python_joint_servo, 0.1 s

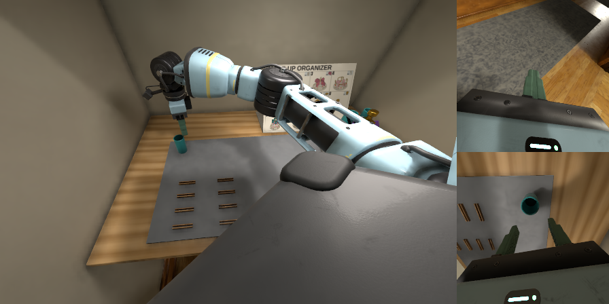R joints 116 27 -84 62 -94 94 -32, 645 -229 935, 0 1 -100, 92 -40 0, 60. L joints 30 19 -114 39 -85 45 -155, -161 268 388, -82 0 -57, 0 100 0, 0. Torso joints 396. Base. Head -41 47. Camera 178 -52 1299, 51 -44 -74, -66 -75 0
right.servo_j([2.026, 0.480, -1.463, 1.085, -1.634, 1.638, -0.558])
right.gripper.move(0.060)
left.servo_j([0.523, 0.327, -1.986, 0.687, -1.485, 0.783, -2.703])
left.gripper.move(0.000)
torso.move(0.396)
base.move(0.000, 0.000, 0.000)
head.move(-0.715, 0.827)

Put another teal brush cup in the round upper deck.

right.servo_j([2.008, 0.390, -1.472, 0.976, -1.646, 1.611, -0.620])
left.servo_j([0.523, 0.328, -1.987, 0.689, -1.486, 0.783, -2.700])
head.move(-0.712, 0.828)
